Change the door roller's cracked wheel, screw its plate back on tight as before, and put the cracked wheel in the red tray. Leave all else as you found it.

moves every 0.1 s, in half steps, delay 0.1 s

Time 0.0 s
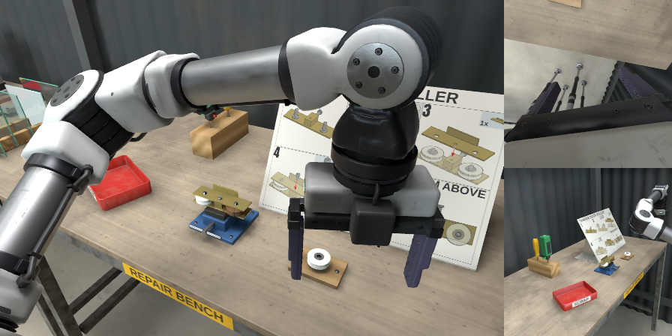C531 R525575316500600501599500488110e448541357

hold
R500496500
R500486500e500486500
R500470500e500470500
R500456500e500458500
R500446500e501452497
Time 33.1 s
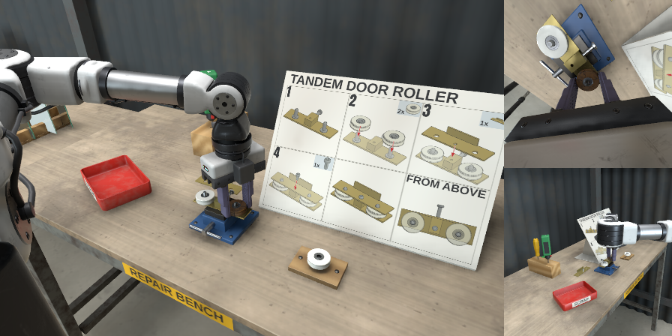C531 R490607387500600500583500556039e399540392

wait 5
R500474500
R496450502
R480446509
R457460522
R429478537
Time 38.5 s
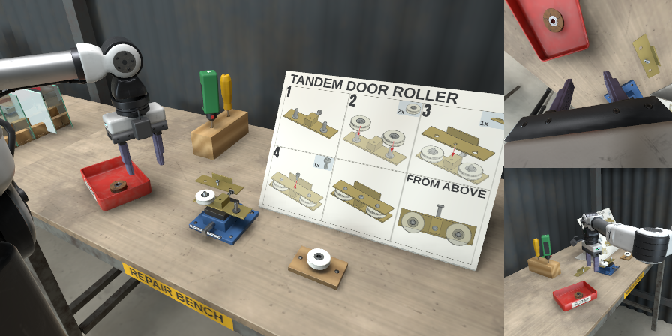C531 R444596410500600500583500556056e364537366

R600500439
R599500441
R599500441
R600500441
R600500441
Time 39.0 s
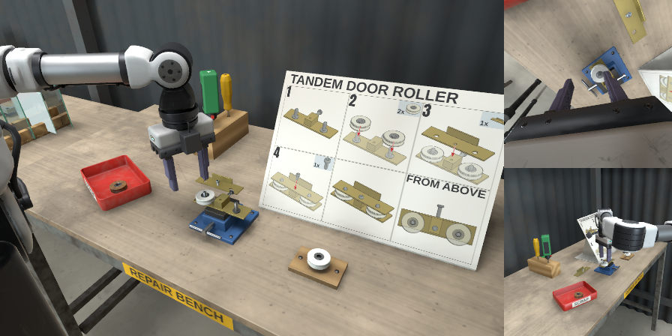C531 R472596393500600500583500556056e384534383

R599500441
R599500441500500500500
R599500441
R600500441
R599502441e615504526
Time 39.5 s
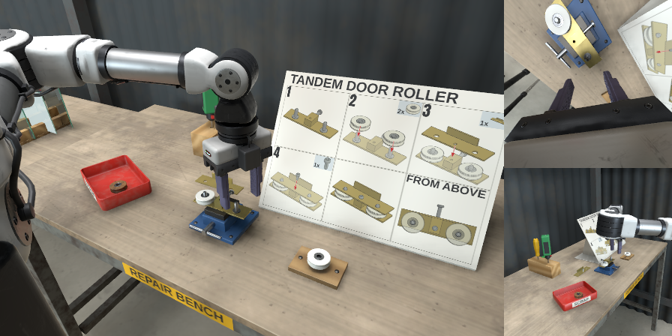C531 R495596379499600500583500556056e406532393

R599506441
R595522443
R589536446
R569548459
R548548471
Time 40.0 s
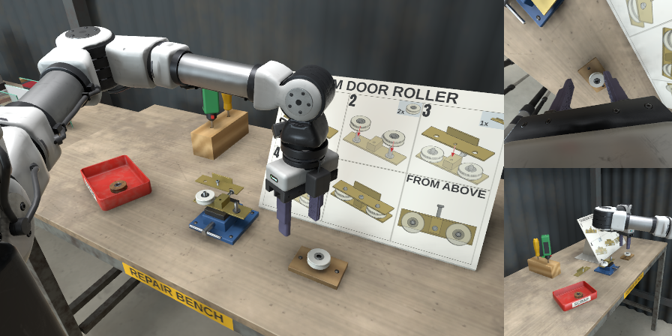C531 R520600364499600500583501556056e436534397

R525532486
hold
hold
hold
hold
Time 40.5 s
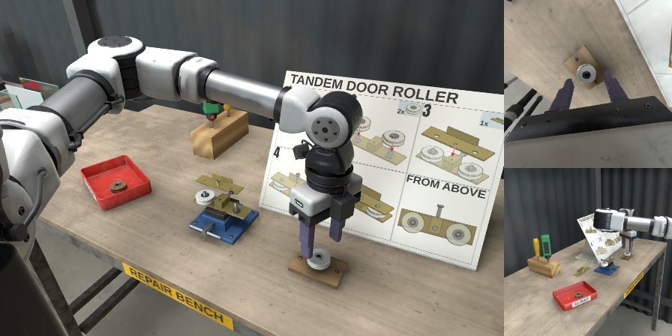C531 R527607360500600500583500556056e444537397

R498516496
R497532493
R499538494
R499532498500500500460
R500520500500500500460
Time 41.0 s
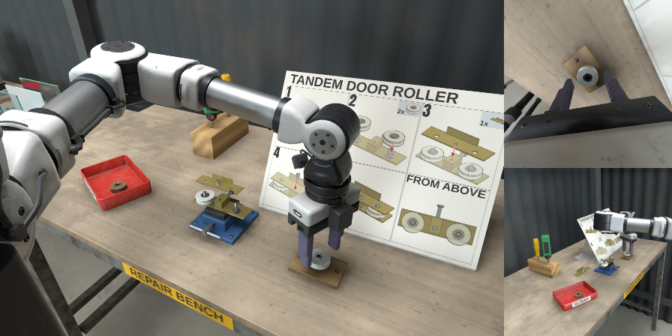C531 R526612359500600500583500556056e445540397

R500510500500500500460
hold
R500500500500500500460
R500500500500500500490
R500500500500500500490
R500500500502500499490
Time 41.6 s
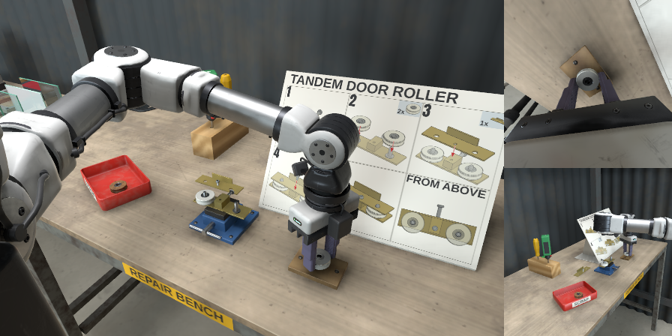C531 R526615359500600500583500556039e445541397

hold
R500500500500500500500
hold
hold
R500474500
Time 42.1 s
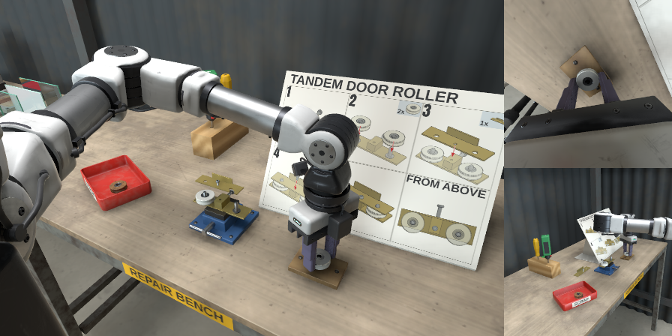C531 R526615359500600500583500556039e445541397

R498448501
R488430508
R473430519
R448440539
R427456556
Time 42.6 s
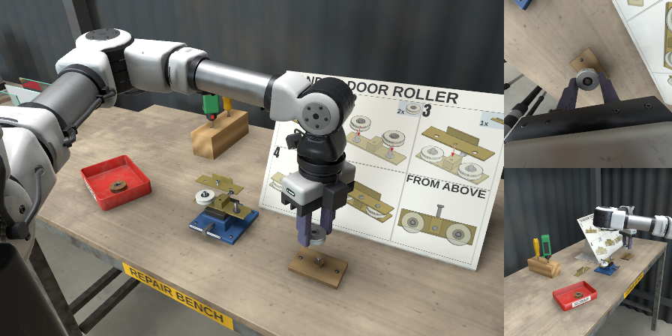C531 R521599363500600500583499556039e436533397

R414476566
R411490570e388504490
R409498570e387510484
R412502567
R423512557
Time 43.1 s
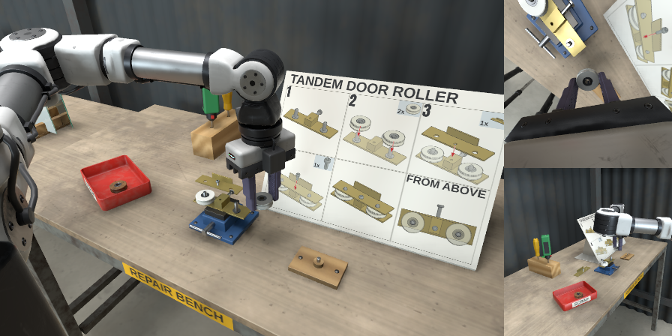C531 R500596379501600500583499556039e413533395

R441520545
R468520526
R489514509
hold
hold
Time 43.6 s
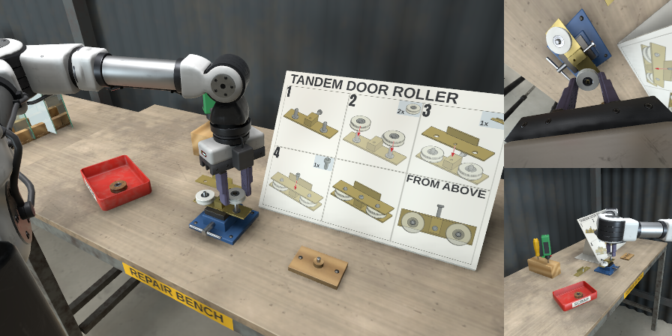C531 R490600387500600500583500556039e399535391

hold
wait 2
R500506500
R502512499
R502516499
R500518500
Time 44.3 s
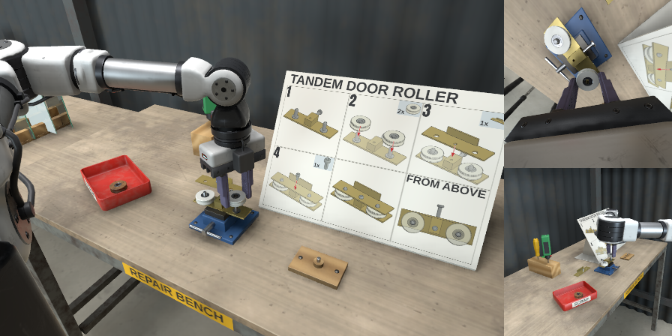C531 R490601387500600500583500556039e399536391

R498522501
R501524502
R501518502
R501512502
hold
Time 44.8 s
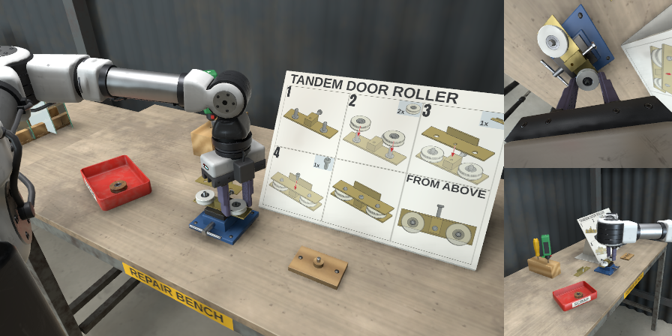C531 R490607387500600500583500556039e400539392

hold
hold
R501502502500500500511
hold
hold
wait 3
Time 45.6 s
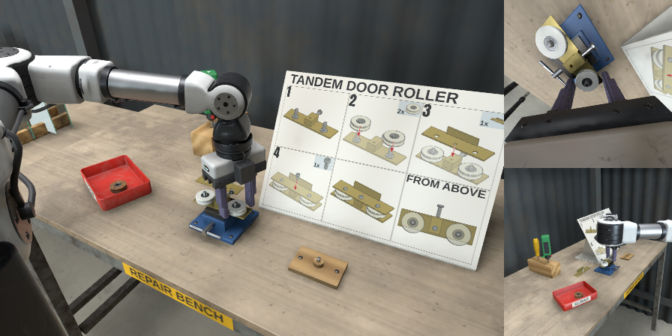C531 R490607387500600500583500556050e400539392

R499486498
R499464498
R498448505502510499500
R496444515500524500500
R493456532500536500525
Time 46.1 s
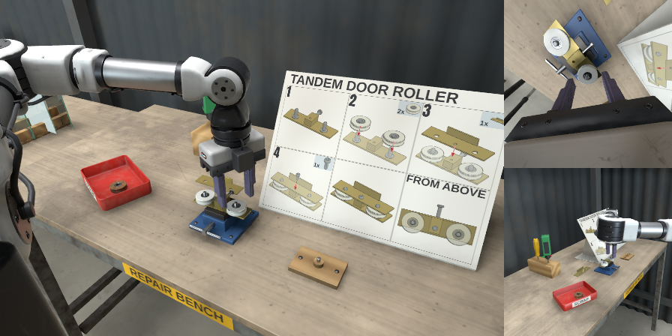C531 R490598388500600501587500549050e399534391

R487474552500540500500
R483490567500542500500
R480498575500542500500
R480500577500540500500
R480500577500540500500
